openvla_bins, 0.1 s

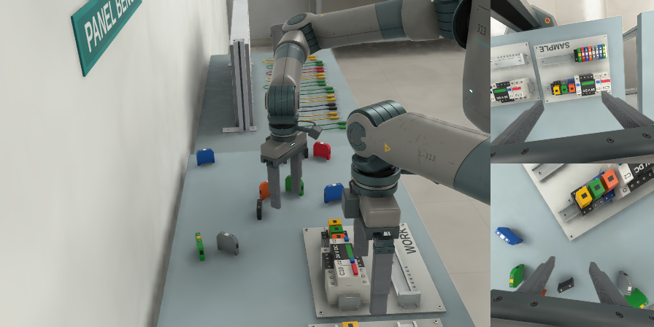R 104 82 1397, 7 88 47, -64 40 -66, 76. L 198 180 883, 6 88 47, 0 47 -88, 128. Base. Camera 834, -6 -88 -47

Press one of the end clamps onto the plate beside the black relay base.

114 128 142 126 103 115 151 128 128 128 128 128 128 255 128 128 128
